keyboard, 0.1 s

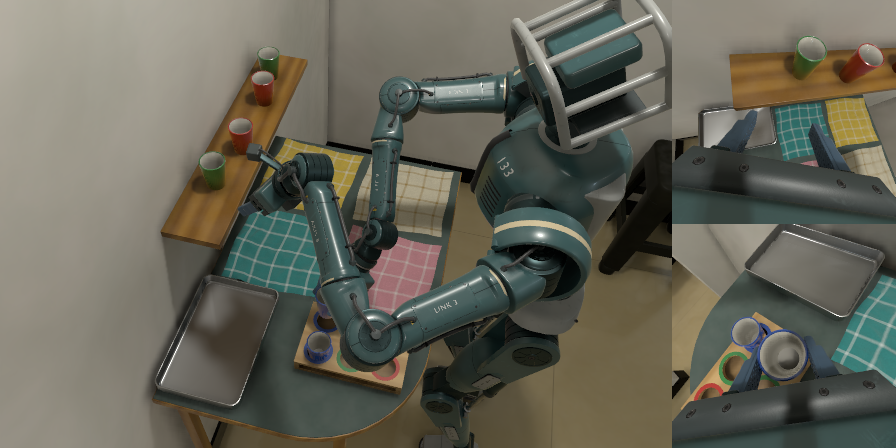R 1 1182 721, -55 77 -32, -51 0 86, 55. L -136 903 787, -53 76 38, 58 0 81, 73. Base. Camera 2064, 2 78 62, 100 -2 0

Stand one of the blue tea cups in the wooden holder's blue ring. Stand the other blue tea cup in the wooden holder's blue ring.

R> f3 s1 x4 L> a14 r6 w15 q1
